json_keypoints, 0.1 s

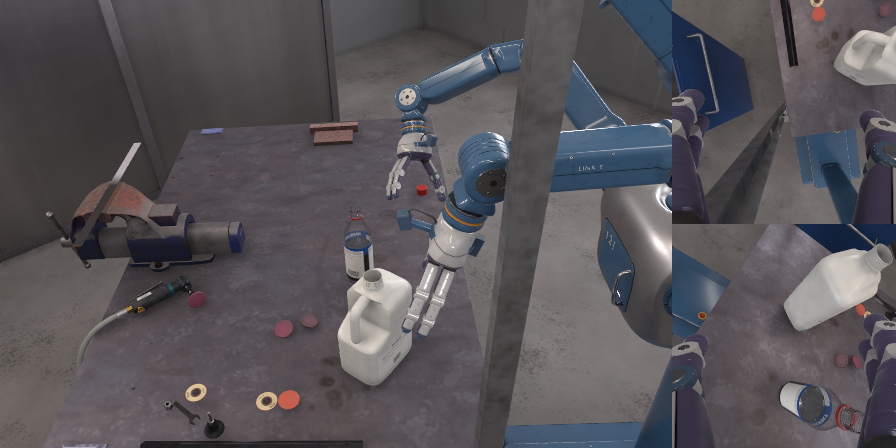R 538 -293 1151, -1 70 -71, 83 40 39, 126, tips 0 -75 146, 12 74 147, -12 74 147. L 573 225 1338, 34 0 -94, -21 -97 -8, 126, tips 0 75 145, 12 -74 147, -12 -74 147. Camera 637 849 1970, 7 -78 -62, -100 -3 -8
{"right": {"points": [538.7, -378.0, 1235.8, 477.2, -322.7, 1122.3, 598.5, -264.2, 1179.1], "thumb": [0.0, -75.0, 145.5], "index": [11.5, 73.7, 146.7], "middle": [-11.5, 73.7, 146.7]}, "left": {"points": [532.3, 225.0, 1451.0, 557.5, 153.8, 1332.5, 588.6, 296.1, 1343.7], "thumb": [0.0, 75.2, 145.4], "index": [11.5, -74.1, 146.5], "middle": [-11.5, -74.1, 146.5]}}

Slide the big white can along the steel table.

{"right": {"points": [543.5, -354.3, 1188.4, 487.1, -275.3, 1086.9, 619.1, -245.5, 1141.7], "thumb": [0.0, -74.9, 145.6], "index": [11.5, 73.6, 146.8], "middle": [-11.5, 73.6, 146.8]}, "left": {"points": [532.0, 225.0, 1451.0, 557.4, 153.9, 1332.5, 588.5, 296.2, 1343.8]}}
